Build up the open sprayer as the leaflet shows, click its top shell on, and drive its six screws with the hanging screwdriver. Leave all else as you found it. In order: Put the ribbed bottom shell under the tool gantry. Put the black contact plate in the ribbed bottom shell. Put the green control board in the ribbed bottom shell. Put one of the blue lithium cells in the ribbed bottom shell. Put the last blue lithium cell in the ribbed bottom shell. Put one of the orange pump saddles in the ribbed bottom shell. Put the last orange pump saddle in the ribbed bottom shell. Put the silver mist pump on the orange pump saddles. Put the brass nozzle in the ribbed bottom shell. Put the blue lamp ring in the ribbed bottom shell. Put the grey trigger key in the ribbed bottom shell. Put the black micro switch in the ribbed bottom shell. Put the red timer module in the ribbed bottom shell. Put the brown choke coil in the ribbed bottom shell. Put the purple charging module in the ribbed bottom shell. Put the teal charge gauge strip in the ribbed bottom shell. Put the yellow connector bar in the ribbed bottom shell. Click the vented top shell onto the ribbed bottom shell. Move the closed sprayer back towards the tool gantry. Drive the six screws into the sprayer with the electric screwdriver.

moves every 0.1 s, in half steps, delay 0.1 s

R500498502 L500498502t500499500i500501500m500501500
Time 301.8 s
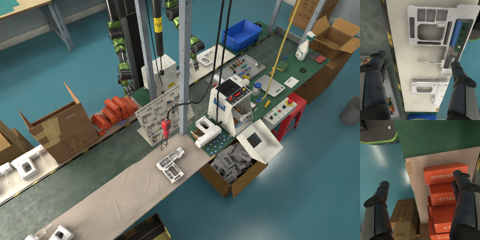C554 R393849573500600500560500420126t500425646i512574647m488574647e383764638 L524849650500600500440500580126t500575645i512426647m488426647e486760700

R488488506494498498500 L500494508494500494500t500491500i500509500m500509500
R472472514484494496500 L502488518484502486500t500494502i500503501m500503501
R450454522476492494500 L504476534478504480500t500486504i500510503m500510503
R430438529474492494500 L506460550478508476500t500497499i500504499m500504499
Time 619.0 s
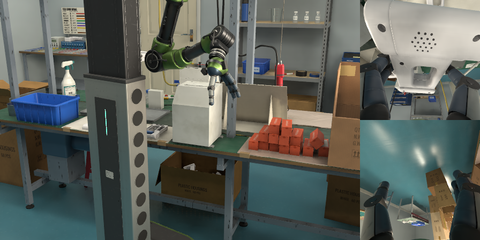C517 R541591616522595478571500571126t500425646i512574647m488574647e478567692 L436582813521595523426500567087t500552645i512448647m488448647e411572718

B496490494
B496490494
B496491495
B496492495
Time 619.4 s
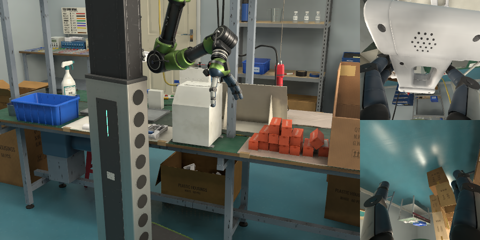C517 R542592611522595478572500570126t500425646i512574647m488574647e480567689 L440582809521595522427500569087t500552645i512448647m488448647e413572716

B496492495
B496492495
B497493496
B498494496
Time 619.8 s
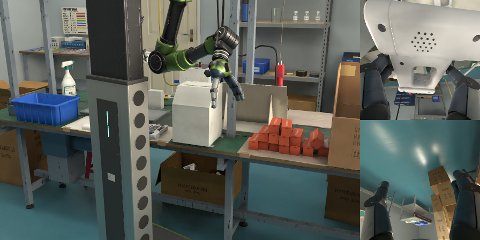C517 R542591607521595478573500568126t500425646i512574647m488574647e482567685 L443582806521595522428500570087t500552645i512448647m488448647e416572713

B498494497
B498495497
B498496498
B498497498
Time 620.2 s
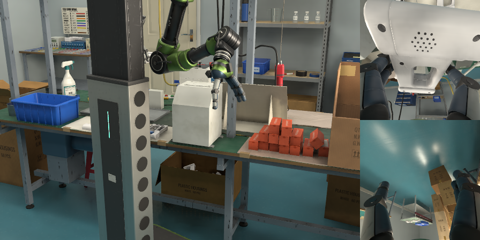C517 R543592603521595477574500568126t500425646i512574647m488574647e484567682 L446582804521595522429500570087t500552645i512448647m488448647e418572710

hold
hold
hold
B500499499
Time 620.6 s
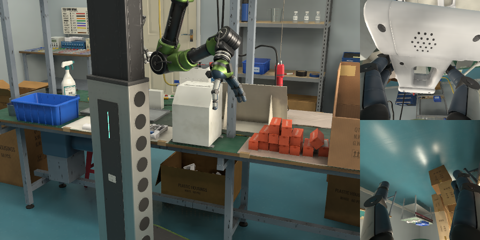C517 R543592603521595478574500568126t500425646i512574647m488574647e484567681 L446582803522595522429500570087t500552645i512448647m488448647e418572710

B499498499
B499497498
B498496498
B498495497
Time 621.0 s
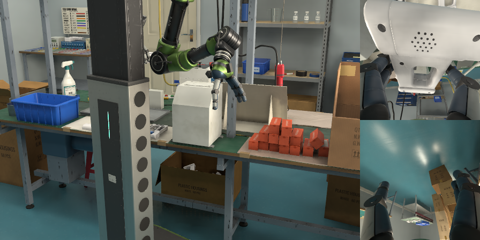C517 R543591602521595477574500567126t500425646i512574647m488574647e484567681 L447582803522595522429500571087t500552645i512448647m488448647e418572710

B498494497
B497494496
B497493496
B497493496
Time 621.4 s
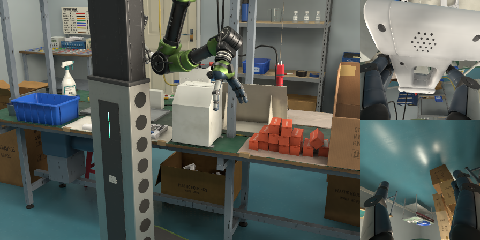C517 R544592598521595477575500566126t500425646i512574647m488574647e485567678 L450582800522595521430500571087t500552645i512448647m488448647e420572708

B497492495
B496491494
B496491494
B496491495
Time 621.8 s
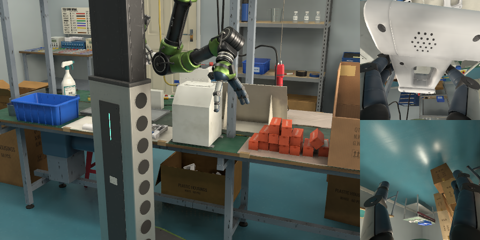C517 R544591594520595477576500565126t500425646i512574647m488574647e487567674 L453582797522595521431500573087t500552645i512448647m488448647e422572705

B496490495
B495490494
B495490494
B496490494
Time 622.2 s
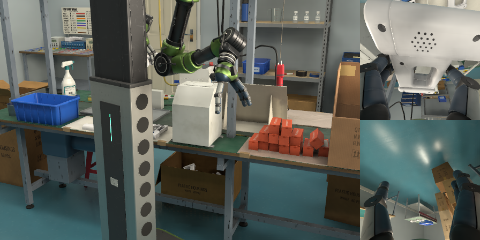C517 R545592587520595476577500564126t500425646i512574647m488574647e489567668 L458582792523595521433500574087t500552645i512448647m488448647e425572700

B496490494
B496491494
B496491495
B496491495
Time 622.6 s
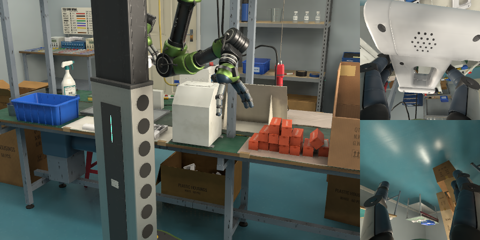C517 R545592582520595476578500563126t500425646i512574647m488574647e491567665 L462582788523595520434500575087t500552645i512448647m488448647e427572698

B496492495
B497493495
B497493496
B497493496
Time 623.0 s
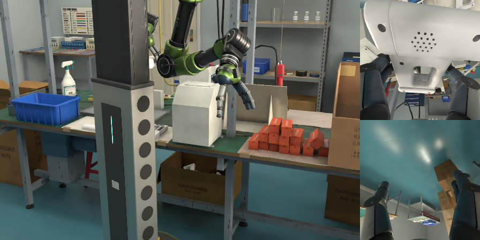C517 R546592577519595476579500562126t500425646i512574647m488574647e492567661 L465582785523595520435500576087t500552645i512448647m488448647e429572695

B497494497
B498495497
B498496498
B499497498
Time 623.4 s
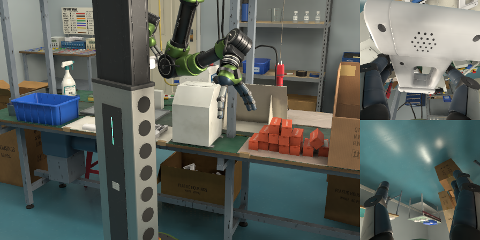C517 R546592574519595476579500561126t500425646i512574647m488574647e494567657 L467582782523595520436500577087t500552645i512448647m488448647e431572692

hold
hold
B499500500
B499499499
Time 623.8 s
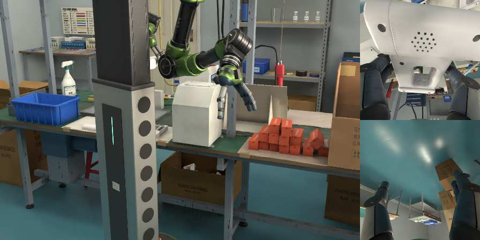C517 R546592573519595476580500561126t500425646i512574647m488574647e494567657 L468582782523595520436500577087t500552645i512448647m488448647e431572692

B499498499
B499497498
B498496498
B498495497
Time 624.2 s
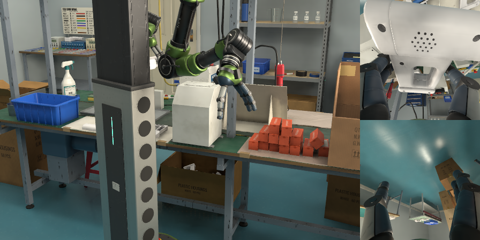C517 R546591572519595475580500560126t500425646i512574647m488574647e494567656 L468582781524595520436500577087t500552645i512448647m488448647e431572691

B498495497
B498494496
B497493496
B496492496
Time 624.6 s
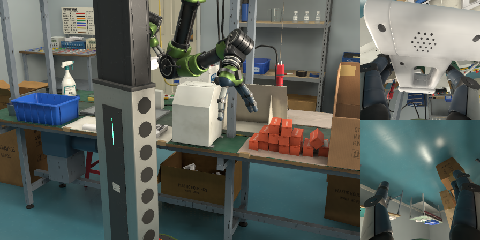C517 R546591569519595475580500559126t500425646i512574647m488574647e495567654 L471582778524595519437500578087t500552645i512448647m488448647e432572689

B496492495
B496491494
B496491494
B496491495
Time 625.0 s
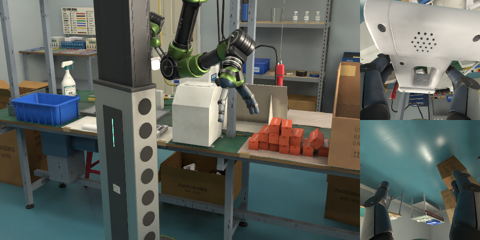C517 R546592563518595475581500558126t500425646i512574647m488574647e497567648 L474582774524595519438500579087t500552645i512448647m488448647e435572685

B496491495
B496490494
B496490494
B496490494
